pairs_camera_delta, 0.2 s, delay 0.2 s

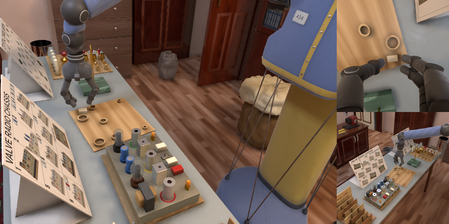R -360 -48 1073, -8 83 55, -97 5 -22, 37, tips 0 -30 177, 15 29 178, -15 29 178. Base. Camera 651, 8 -83 -55

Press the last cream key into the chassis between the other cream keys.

position x=-1 y=+26 z=+17 rotation rx=+0.0 ry=+0.5 rz=+0.2 grip=+4 thumb thumb_x=+0 thumb_y=-3 thumb_z=+0 index index_x=+0 index_y=+2 index_z=+0 middle middle_x=+0 middle_y=+2 middle_z=+0 | base forward=+0 left=+0 turn_left=+0.0
